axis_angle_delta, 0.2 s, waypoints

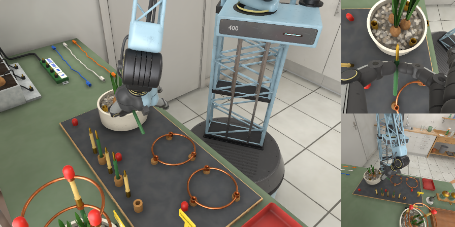R 569 -290 137, -45 -36 -82, -72 69 9, 2, tips 0 -16 158, 30 104 173, 0 9 160, -30 101 174. Camera 1207 55 684, -74 -26 -62, -32 95 -1

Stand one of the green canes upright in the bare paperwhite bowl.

position: -1.1 -0.2 1.1; rotation: -0.70 0.56 0.44 10.3; gripper: 0.0; thumb: 0.0 0.3 -0.1; index: 0.0 0.0 0.0; middle: 0.0 -0.4 -0.2; ring: 0.0 0.0 0.0
